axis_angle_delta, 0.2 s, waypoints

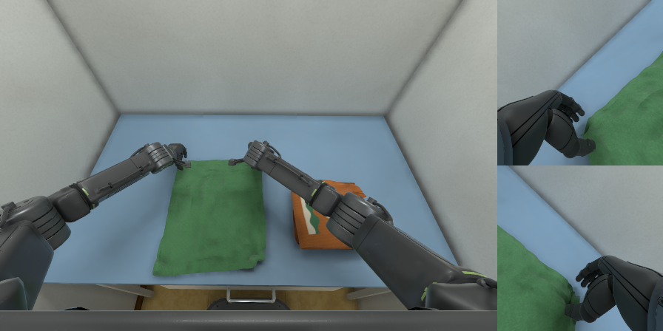R 614 -14 846, 8 0 -100, 100 0 8, 39, tips 12 13 105, 18 66 106, 3 64 106, -10 67 102, -24 66 92. L 608 244 845, 8 0 -100, -100 0 -8, 40, tips 12 -12 104, 18 -66 106, 3 -64 106, -10 -66 103, -24 -66 92. Base. Head 0 54. Camera 127 1 1498, 58 0 -82, 0 -100 0

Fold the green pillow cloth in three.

right position: 0.5 0.2 -0.6; rotation: -0.03 1.00 -0.01 2.6; gripper: 4.1; thumb: 0.0 -0.1 0.0; index: 0.0 0.1 0.0; middle: 0.0 0.3 0.0; ring: 0.0 0.0 0.0; little: 0.0 0.2 0.0
left position: 0.5 -0.1 -0.6; rotation: -0.02 1.00 -0.02 3.1; gripper: 4.2; thumb: 0.1 0.0 0.0; index: 0.0 0.0 0.0; middle: 0.0 -0.2 0.0; ring: 0.0 0.0 0.0; little: 0.0 -0.2 0.0
base: 0.0 0.0 0.0
